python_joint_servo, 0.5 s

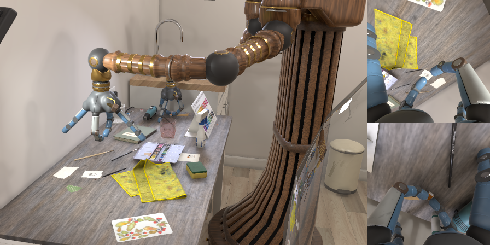R joints 85 56 -103 109 52 -93 53, 527 -454 9, -3 -5 -100, 90 -43 0, 9, tips 0 -15 163, 140 0 163, 0 14 163, -141 0 162. L joints 63 82 -90 85 82 -89 -78, 723 498 219, 0 0 -100, 17 99 0, 20, tips 0 20 163, 146 0 157, 0 -20 163, -146 0 157. Torso joints 345. Base. Camera 417 1830 749, 1 -95 -33, -100 -2 3
right.servo_j([1.492, 0.981, -1.805, 1.907, 0.906, -1.616, 0.927])
right.gripper.move(0.009)
right.move_thumb(0.000, -0.015, 0.163)
right.move_index(0.140, 0.000, 0.163)
right.move_middle(0.000, 0.014, 0.163)
right.move_ring(-0.141, 0.000, 0.162)
left.servo_j([1.094, 1.434, -1.563, 1.479, 1.435, -1.559, -1.355])
left.gripper.move(0.020)
left.move_thumb(0.000, 0.020, 0.163)
left.move_index(0.146, 0.000, 0.157)
left.move_middle(0.000, -0.020, 0.163)
left.move_ring(-0.146, 0.000, 0.157)
torso.move(0.345)
base.move(0.000, 0.000, 0.000)

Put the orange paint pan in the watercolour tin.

right.servo_j([1.481, 1.005, -1.783, 1.935, 0.936, -1.640, 0.948])
right.gripper.move(0.000)
right.move_thumb(0.000, -0.013, 0.161)
right.move_index(0.140, 0.000, 0.162)
right.move_middle(0.000, 0.012, 0.162)
